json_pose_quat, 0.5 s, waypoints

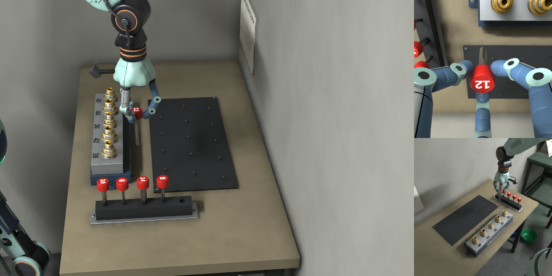R 465 31 190, 0 0 -100, 14 99 0, 23, tips 0 -20 146, 17 9 146, -17 10 146. Base. Camera 1002 -1280 1028, -22 81 -54, 96 27 1
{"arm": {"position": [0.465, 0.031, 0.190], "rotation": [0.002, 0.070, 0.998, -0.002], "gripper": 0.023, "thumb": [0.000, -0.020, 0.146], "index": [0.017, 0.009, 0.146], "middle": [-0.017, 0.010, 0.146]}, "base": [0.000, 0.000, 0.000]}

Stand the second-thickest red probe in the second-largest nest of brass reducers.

{"arm": {"position": [0.360, 0.099, 0.192], "rotation": [-0.003, 0.070, 0.998, 0.000], "gripper": 0.008, "thumb": [0.000, -0.013, 0.143], "index": [0.006, 0.004, 0.141], "middle": [-0.007, 0.004, 0.141]}}
